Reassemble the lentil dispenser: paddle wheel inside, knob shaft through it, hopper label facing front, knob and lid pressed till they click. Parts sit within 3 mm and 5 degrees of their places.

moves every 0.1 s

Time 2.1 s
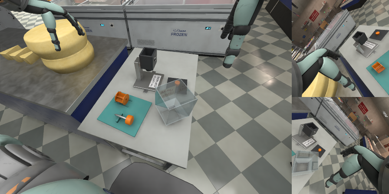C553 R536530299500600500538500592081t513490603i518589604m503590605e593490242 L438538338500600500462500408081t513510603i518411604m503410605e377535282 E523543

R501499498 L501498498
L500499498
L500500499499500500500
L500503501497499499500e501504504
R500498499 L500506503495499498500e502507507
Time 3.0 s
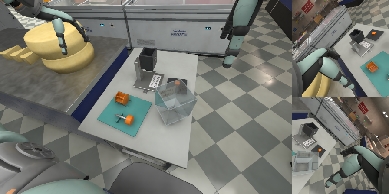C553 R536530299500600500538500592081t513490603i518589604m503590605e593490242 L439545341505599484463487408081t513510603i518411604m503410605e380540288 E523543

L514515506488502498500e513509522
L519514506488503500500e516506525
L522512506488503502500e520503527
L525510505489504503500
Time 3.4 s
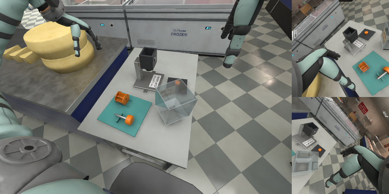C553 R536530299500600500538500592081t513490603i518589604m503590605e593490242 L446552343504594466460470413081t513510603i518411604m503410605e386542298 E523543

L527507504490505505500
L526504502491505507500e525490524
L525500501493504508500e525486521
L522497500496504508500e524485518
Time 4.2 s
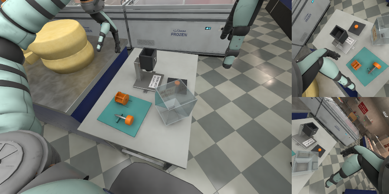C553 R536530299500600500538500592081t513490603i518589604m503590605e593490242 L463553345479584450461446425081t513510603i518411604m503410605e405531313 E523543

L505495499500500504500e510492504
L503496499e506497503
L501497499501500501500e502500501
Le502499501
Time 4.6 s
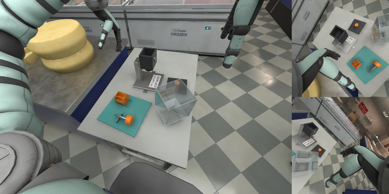C553 R536530299500600500538500592081t513490603i518589604m503590605e593490241 L464551345476583450464444425081t513510603i518411604m503410605e407528313 E523543

L500498498500500500500
hold
L501501498t500497501i500503501m500504500
L501506499t500491501i500509501m500509500
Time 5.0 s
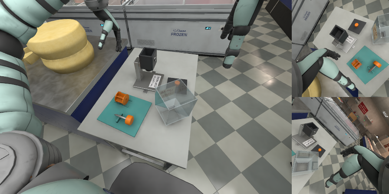C553 R536530299500600500538500592081t513490603i518589604m503590605e593490241 L464552345476583450464444425081t513510603i518411604m503411605e407528313 E523543

L501515500t500488501i500511501m500512500
L502528501t500488500i500512500m500512500
L502539501t500489500i500511500m500512500
L502548501t500489500i500511500m500512500
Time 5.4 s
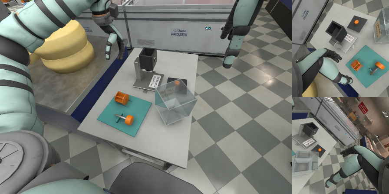C553 R536530299500600500538500592081t513490603i518589604m503590605e593490241 L465564346476583450464444425058t513496605i518426605m503425605e405534314 E523543

L502554501t500487500i500511500m500512500e496535502
L502556500t500488500i500511500m500512500e497538501
L501554498t500489500i500512500m500512500
L499548495t500491500i500506500m500505500
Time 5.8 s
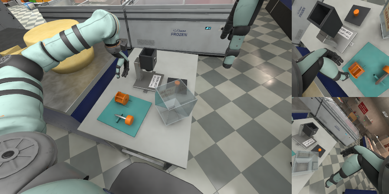C553 R536530299500600500538500592081t513490603i518589604m503590605e593490241 L465589346476583450464444426031t513483605i518439606m504440605e404549314 E523543

L499539494t500497500i500505500m500505500
L499526494t500499500m500501500
L499514495t501490497i500509497m500505498
L500505497t500499500i500502500m500501500
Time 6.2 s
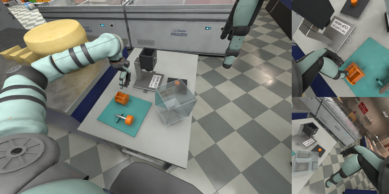C553 R536530299500600500538500592081t513490603i518589604m503590605e593490241 L465602344476583450464444425021t513478604i518445605m504444605e402556312 E523543

Lt500499500i500499500
hold
hold
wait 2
L500497498
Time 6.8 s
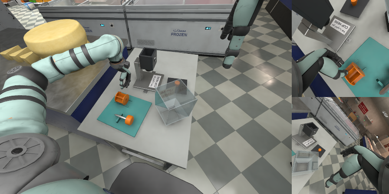C553 R536530299500600500538500592081t513490603i518589604m503590605e593490242 L465603344476583450464444425019t513476604i518444605m504444605e402556312 E523543

L500496497
hold
hold
hold
L500501498
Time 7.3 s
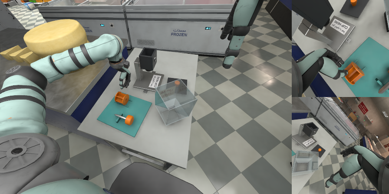C553 R536530299500600500538500592081t513490603i518589604m503590605e593490242 L465602344476583450464444425019t513476604i518444605m504444605e402556312 E523543

L499505496501500499500
L497510492
L496513490501500500500t500498500i500502500m500503500
L496513491t500496500i500505500m500505500
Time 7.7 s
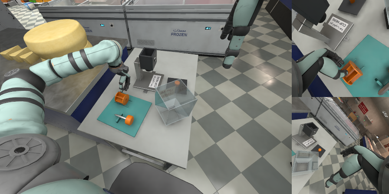C553 R536530299500600500538500592081t513490603i518589604m503590605e593490242 L463607342476584451463446425019t513476604i518444605m504445605e399557310 E523543

L497511492m500505500
L498508493t500496500i500505500m500505500
L499505495t500496500i500505500m500505500
L500501497t500496500i500505500m500505500
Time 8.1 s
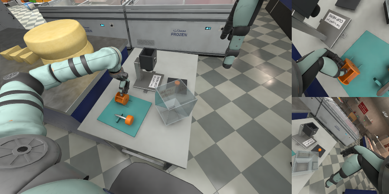C553 R536530299500600500538500592081t513490603i518589604m503590605e593490242 L462611339476584451463446425008t513472604i518450605m504451606e398559309 E523543

Lt500496500i500505500m500506500
Lt500496500i500505500m500506500
Lt500496500i500505500
Lt500492497i500506498m500503498
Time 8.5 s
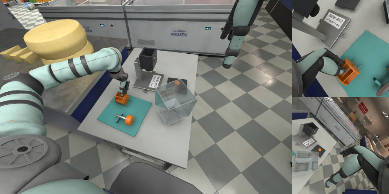C553 R536530299500600500538500592081t513490603i518589604m503590605e593490242 L462611339476584451463446425000t513469605i518455606m503456606e398559309 E523543

Lt503474487i498517491m501509494
L500497499t506460472i497526482m501515490
L500493499t508458467i497529479m501517489
L501487499t508458467m500518488
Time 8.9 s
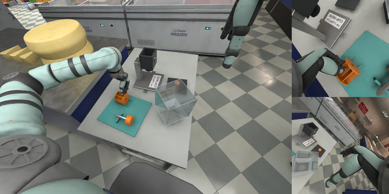C553 R536530299500600500538500592081t513490603i518589604m503590605e593490241 L462610339476584451463446425000t513465603i518457605m504457605e398558309 E523543

L501478499i497529479
L500471499i497530479e500489502
L500474498
L500483498
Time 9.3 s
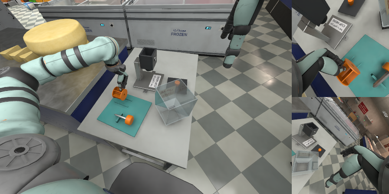C553 R536530299500600500538500592081t513490603i518589604m503590605e593490241 L462600339476584451463446425000t513465603i518457605m504457605e397553309 E523543

L500490499
L501496499
hold
hold
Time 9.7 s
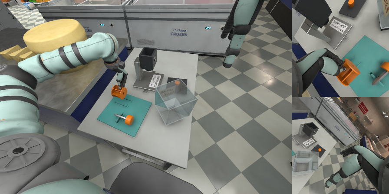C553 R536530299500600500538500592081t513490603i518589604m503590605e593490241 L462598339476584451463446425000t514465603i518457605m504457605e397552309 E523543

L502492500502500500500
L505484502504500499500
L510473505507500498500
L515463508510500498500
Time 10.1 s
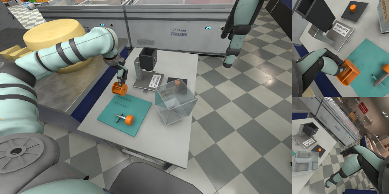C553 R536530299500600500538500592081t513490603i518589604m503590605e593490241 L464592341478587456462451422000t514465603i518457605m504457605e398549310 E523543

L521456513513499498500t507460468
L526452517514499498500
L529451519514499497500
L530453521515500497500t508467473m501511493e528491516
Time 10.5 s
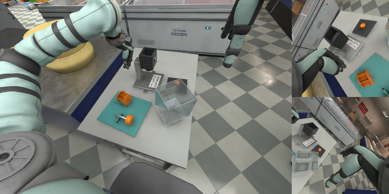C553 R536530299500600500538500592081t513490603i518589604m503590605e593490241 L475573349481595474462469413000t512456600i518460604m504463602e406542315 E523543

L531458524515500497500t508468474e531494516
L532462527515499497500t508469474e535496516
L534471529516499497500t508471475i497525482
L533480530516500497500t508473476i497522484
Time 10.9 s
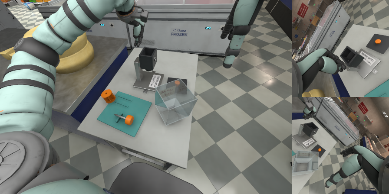C553 R536530299500600500538500592081t513490603i518589604m503590605e593490241 L489557362486599496462491408000t512452598i517465601m504463602e421540322 E523543

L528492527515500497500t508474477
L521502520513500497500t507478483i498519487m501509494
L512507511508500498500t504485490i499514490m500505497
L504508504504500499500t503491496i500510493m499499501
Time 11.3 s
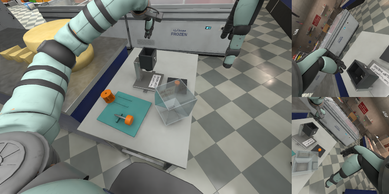C553 R536530299500600500538500592081t513490603i518589604m503590605e593490241 L499557372489599513462507408000t512451597i517464602m504468599e429544324 E523543

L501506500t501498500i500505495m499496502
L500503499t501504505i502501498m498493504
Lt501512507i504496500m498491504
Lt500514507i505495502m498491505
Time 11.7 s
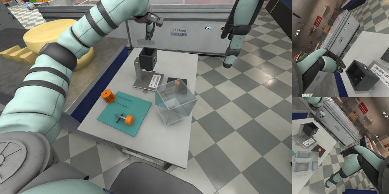C553 R536530299500600500538500592081t513490603i518589604m503590605e593490241 L499559372490598514462509408000t511451600i519461601m503465601e429546324 E523543

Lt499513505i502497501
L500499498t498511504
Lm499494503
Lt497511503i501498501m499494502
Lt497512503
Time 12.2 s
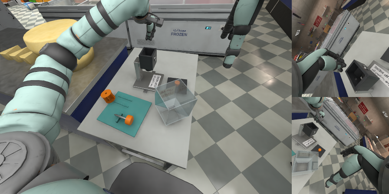C553 R536530299500600500538500592081t513490603i518589604m503590605e593490241 L499559372490598514462509408000t512453602i520459602m503463601e429546324 E523543

Lt496511503
Lt496510503i501500500m499496502
L500498498
L496500494501499502500t496514504i501496501m499492503
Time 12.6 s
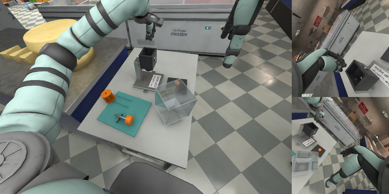C553 R536530299500600500538500592081t513490603i518589604m503590605e593490241 L499559372489598514462509408000t512453602i521460602m503462601e429546324 E523543

L491503489501498504500t496521505i502489502m499486503
L484508481500497507500t496525505i502484502m500482503
L476513473499496511500t496523503i502485501m500484502
L470520468499494515500t499512500i500492500m501491501
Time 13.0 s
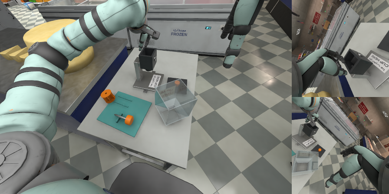C553 R536530299500600500538500592081t513490603i518589604m503590605e593490241 L490564363476596514466505406019t509476606i523444604m503445604e423544323 E523543

L467527467500493517500t501504499i499497500
L468533469499493517500i498500501m500499501
L469538473499493517500t502500500
L471542477499493518500t502500500i498501501m500501501
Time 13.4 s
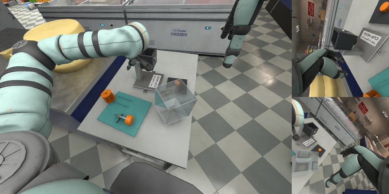C553 R536530299500600500538500592081t513490603i518589604m503590605e593490241 L475580351451587510475498403023t510478605i521443605m503443605e416542320 E523543

L472546479499493518500i498501500
L473548481499492517500t501499499i497501500
L474547483499492517500e514499506
L476542485499494516500e519495507
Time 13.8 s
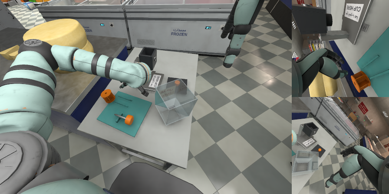C553 R536530299500600500538500592081t513490603i518589604m503590605e593490241 L462601343430571503488492401021t511477605i519444605m503444605e419542321 E523543

L479535489500495513500t501500500e520497506
L485524493500496510500e517498505
L490514495499497506500t501500500e511501503
L495506496
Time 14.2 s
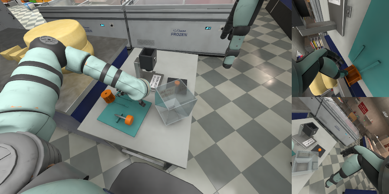C553 R536530299500600500538500592081t513490603i518589604m503590605e593490242 L456611341421561499494491401021t512477605i518444605m503444605e426541324 E523543

hold
L500499499500500500500
hold
L500498499
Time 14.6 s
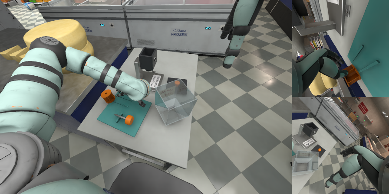C553 R536530299500600500538500592081t513490603i518589604m503590605e593490241 L456611341421561499494490401020t512477605i518444605m503444605e426541324 E523543

L497500499501500501500
L494504499501501501500
L490508499501502501500
L486511499501501501500t500497500i499501501m500503500
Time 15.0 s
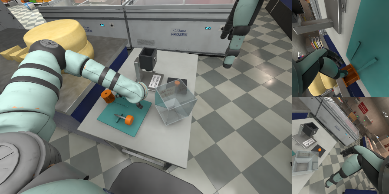C553 R536530299500600500538500592081t513490603i518589604m503590605e593490241 L452614341420560501493491401020t512477605i518444605m503444605e424543323 E523543

L485511499501501501500t500494500i499503501m500505500
L487508499i500504500m500505500
L491505499t500495500i500506500m500505500
L494503499t500495500i500506500m500505500
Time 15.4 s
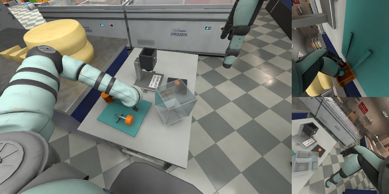C553 R536530299500600500538500592081t513490603i518589604m503590605e593490241 L447618341420560502492492401009t513471605i518449606m503450605e420546322 E523543

Lt500495500i500505500m500505500
Lt500495500i500506500m500505500
Lt500495500i500506500m500505500
Li500505500m500503500
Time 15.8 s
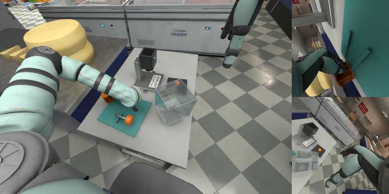C553 R536530299500600500538500592081t513490603i518589604m503590605e593490241 L447618341420560502492492401000t512467605i518454606m503455606e419547322 E523543

Lt502481491i499512494m501506496
Lt506464477i498523486m501512492
L500497498t509456463i497529478m501516489
L500493498t508458466
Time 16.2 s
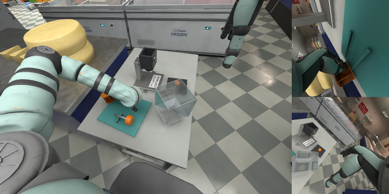C553 R536530299500600500538500592081t513490603i518589604m503590605e593490241 L447618341420560502492492401000t513463604i518455605m504455605e419547322 E523543

L500487499t508459466i497531478m500517489
L501478499t507459467m500518489
L501471499
L500475498
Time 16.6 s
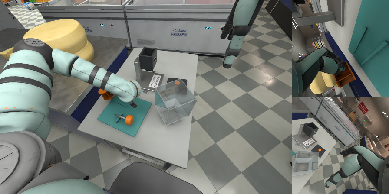C553 R536530299500600500538500592081t513490603i518589604m503590605e593490241 L447609341420560502492492401000t513463603i518455605m504455605e417541321 E523543

L500483498
L500491499
hold
hold
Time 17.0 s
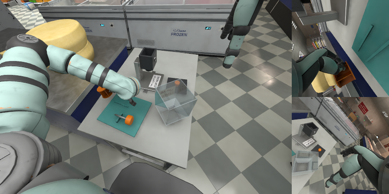C553 R536530299500600500538500592081t513490603i518589604m503590605e593490241 L447606341420560502492492401000t513463603i518455605m504455605e416538320 E523543

hold
L503492500500500498500
L506483502500501494500
L511472506500502489500
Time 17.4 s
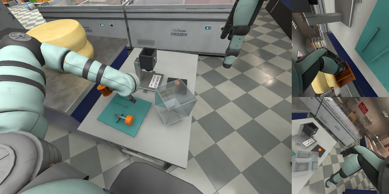C553 R536530299500600500538500592081t513490603i518589604m503590605e593490241 L449601342424565502490492401000t513463603i518455605m504455605e414536319 E523543

L517463510499503484500
L523455514499503481500
L528451517499503479500
L531450519499504478500
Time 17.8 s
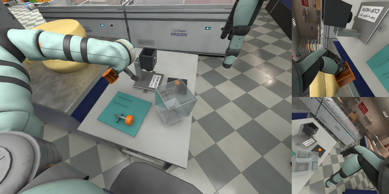C553 R536530299500600500538500592081t513490603i518589604m503590605e593490242 L460583349446584504484494402000t513463603i518455605m504455605e408529314 E523543

L533452520499504478500
L535454520500504478500
L536456521500504477500
L538460522499504477500
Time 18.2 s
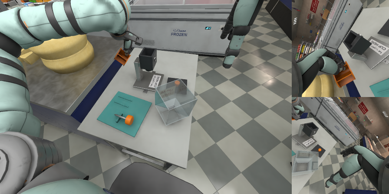C553 R536530299500600500538500592081t513490603i518589604m503590605e593490242 L477564359478597505477499403000t513463603i518455605m504455605e408525313 E523543

L540465522499504477500
L541474522499504475500
L539485522499504475500
L532496518500503479500
